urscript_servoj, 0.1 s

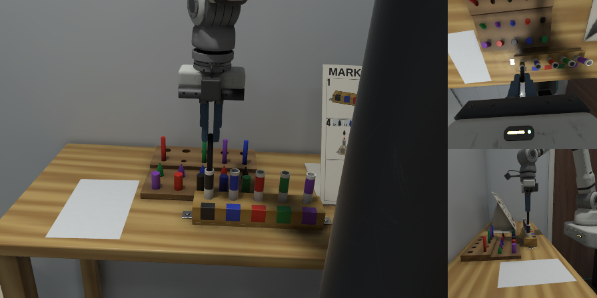R joints -25 17 108 0 55 28, 495 202 173, 0 0 -100, -6 -100 0, 9. Torso joints 417. Base. Camera -177 219 463, 90 -6 -43, -4 -100 4
servoj([-0.4350, 0.3027, 1.8788, -0.0008, 0.9653, 0.4953])
rq_move(234)
set_torso([0.417])
set_base([0.000, 0.000, 0.0000])

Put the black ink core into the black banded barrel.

servoj([-0.4350, 0.3204, 1.8957, -0.0008, 0.9311, 0.4955])
rq_move(255)
